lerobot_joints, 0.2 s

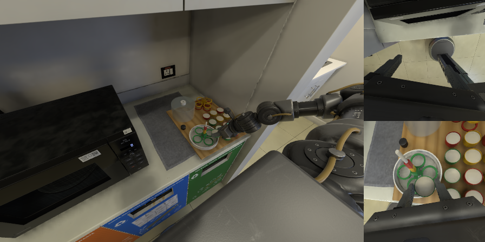R joints 74 91 -108 128 -23 -26 -87, 409 -452 1014, 57 14 -81, 24 -97 0, 51. L joints 154 50 -123 136 -76 41 149, 350 330 1313, 0 0 -100, -34 -94 0, 110. Torso joints 886. Base. Head -32 46. Camera 118 -43 1583, 59 -37 -72, -53 -85 0
{"right_j1.pos": 74.2, "right_j2.pos": 90.6, "right_j3.pos": -108.3, "right_j4.pos": 127.5, "right_j5.pos": -23.4, "right_j6.pos": -26.5, "right_j7.pos": -87.5, "right_grip.pos": 46, "left_j1.pos": 154.1, "left_j2.pos": 49.7, "left_j3.pos": -122.8, "left_j4.pos": 136.0, "left_j5.pos": -76.0, "left_j6.pos": 40.5, "left_j7.pos": 149.4, "left_grip.pos": 100, "t1.pos": 885.9, "forward.pos": 0.0, "left.pos": 0.0, "turn_left.pos": 0.0, "pan.pos": -31.9, "tilt.pos": 46.0}

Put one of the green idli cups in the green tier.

{"right_j1.pos": 72.4, "right_j2.pos": 87.8, "right_j3.pos": -109.0, "right_j4.pos": 125.9, "right_j5.pos": -21.0, "right_j6.pos": -22.5, "right_j7.pos": -95.0, "right_grip.pos": 43, "left_j1.pos": 154.1, "left_j2.pos": 49.8, "left_j3.pos": -122.8, "left_j4.pos": 135.9, "left_j5.pos": -76.0, "left_j6.pos": 40.5, "left_j7.pos": 149.4, "left_grip.pos": 100, "t1.pos": 885.9, "forward.pos": 0.0, "left.pos": 0.0, "turn_left.pos": 0.0, "pan.pos": -31.9, "tilt.pos": 46.0}
